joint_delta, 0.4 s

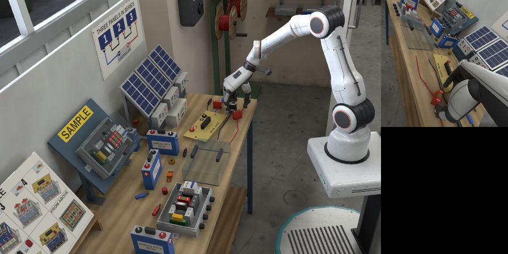R joints 59 22 106 31 60 -122, 443 -390 64, -1 -1 -100, 96 27 -1, 40, tips 21 24 176, 21 109 178, 9 62 105, -14 57 93, -30 56 84. Torso joints 510. Base. Camera 660 1188 1102, 1 -81 -58, -99 5 -9

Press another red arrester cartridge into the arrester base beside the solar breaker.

R500512507516485486491t500506500i500492500m500500500r500500500l500500499 B500500500
